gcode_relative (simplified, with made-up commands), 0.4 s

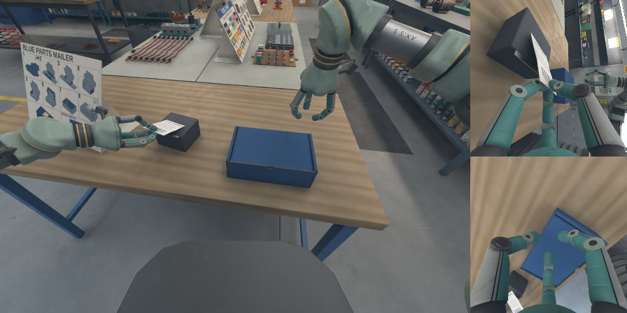R 590 -207 172, 18 -3 -98, -97 15 -18, 35, tips 0 -26 146, 23 13 146, -22 13 146. L 567 251 116, 54 -76 -36, 38 -16 91, 0, tips 0 8 146, 5 -3 145, -6 -5 145. Base. Head 0 46. Camera 106 1 489, 69 0 -72, 0 -100 0

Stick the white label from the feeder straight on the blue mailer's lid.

T1 G91 G1 X0.0 Y0.0 Z0.0 A0.0 B0.0 C0.0 S36.1
T2 G91 G1 X-12.0 Y-58.7 Z29.2 A-5.7 B-14.4 C4.9 S0.0
T2 M100 (middle) 0.6 0.0 -1.7
